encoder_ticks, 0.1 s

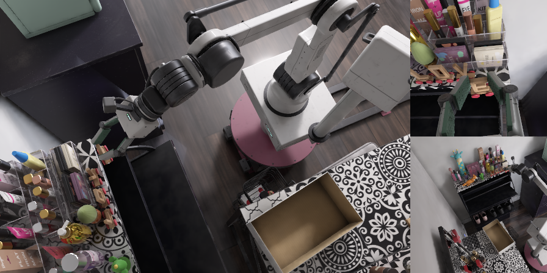R joints -13 3 69 -11 36 13, 731 131 1278, 82 7 -57, 9 -100 0, 30. Torso joints 54. Camera 606 435 2118, -12 -27 -96, -92 40 0
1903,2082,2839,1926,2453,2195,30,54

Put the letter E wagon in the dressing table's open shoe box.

1889,1998,2854,2078,2450,2012,28,54
